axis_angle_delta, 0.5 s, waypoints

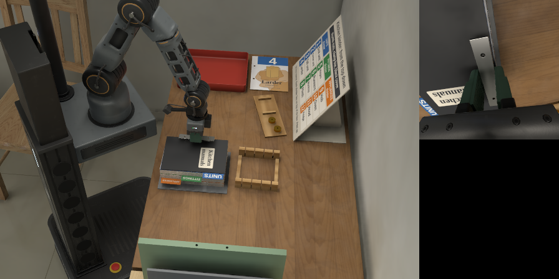R 277 -209 101, -2 2 -100, 57 82 0, 19. Base. Camera -314 -1380 1464, 33 60 -73, 88 -48 0

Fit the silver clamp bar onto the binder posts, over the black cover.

position: 0.0 0.0 -0.9; rotation: -0.86 0.44 -0.26 0.3; gripper: 3.1
base: 0.0 0.0 0.0
